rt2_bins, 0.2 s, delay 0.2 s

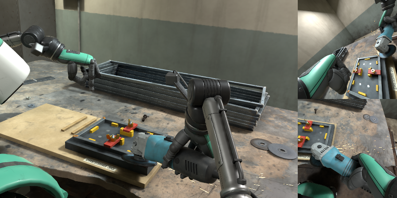R 500 -245 129, -36 37 -86, 89 -14 -43, 27, tips 22 29 122, 19 78 124, 4 65 124, -12 64 120, -28 69 109. L 582 112 215, 24 -24 -94, -69 64 -34, 0, tips 21 -44 80, 18 -45 124, 6 -44 74, -10 -40 66, -23 -38 60. Base. Camera 6 -509 500, 77 53 -35, 59 -80 7

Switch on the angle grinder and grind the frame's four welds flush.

0 127 127 128 128 128 128 222 128 128 128 128 128 128 128 128 128 128 128 128 128 128 128 128 128 128 128 128 128 255 128 128 128 128 128 128 128 128 128 128 128 128 128 128 128 128 128 128
